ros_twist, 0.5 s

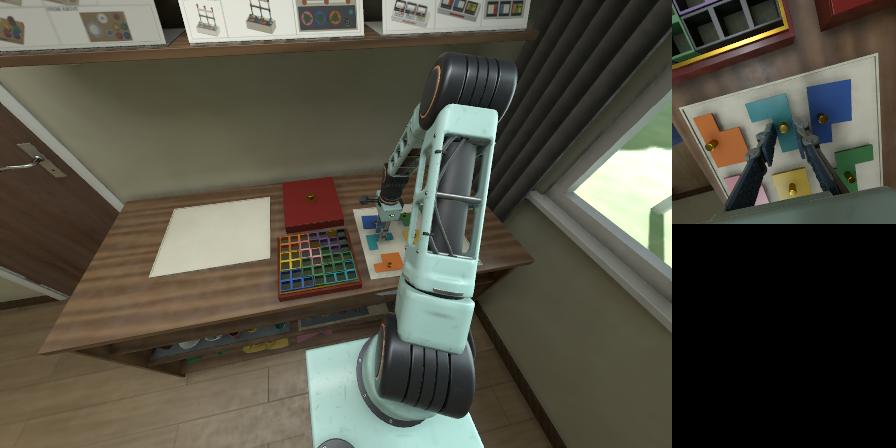R 489 -144 47, 1 0 -100, 100 -4 1, 29. Base. Camera -4 121 734, 63 -12 -77, -18 -98 0

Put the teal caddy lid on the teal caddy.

twist: {linear: {x: 0.000, y: -0.002, z: -0.004}, angular: {x: 0.00, y: 0.00, z: 0.00}}
gripper: {position: 0.000}
cmd_vel: {linear: {x: 0.000, y: 0.000}, angular: {z: 0.000}}
